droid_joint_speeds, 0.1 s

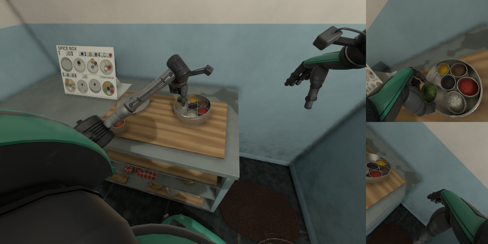R joints 100 39 -84 93 -104 67 -148, 581 -80 255, 0 0 -100, 91 42 0, 96, tips 15 -12 123, 21 106 124, 4 106 125, -13 107 122, -28 104 102. L joints 38 44 -26 108 21 -100 62, 536 314 127, 0 0 -100, -78 -63 1, 35, tips 15 -13 124, 16 -81 125, 6 -45 63, -10 -43 56, -22 -42 51. Torso joints 272. Base. Camera 113 43 506, 57 37 -73, 50 -86 -5

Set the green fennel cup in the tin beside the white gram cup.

[0.00, 0.00, 0.00, 0.00, 0.00, 0.00, 0.00, 0.00, 0.000, 0.000, 0.000, 0.000, 0.000, 0.000, 0.000, 0.000, 0.000, 0.000, 0.000, 0.000, 0.000, 0.000, 0.000, 0.01, -0.02, -0.05, -0.07, -0.09, -0.02, 0.05, 0.79, 0.000, 0.000, 0.000, 0.000, 0.000, 0.000, 0.000, 0.000, 0.000, 0.000, 0.000, 0.000, 0.000, 0.000, 0.000, 0.000, 0.000, 0.000, 0.00]
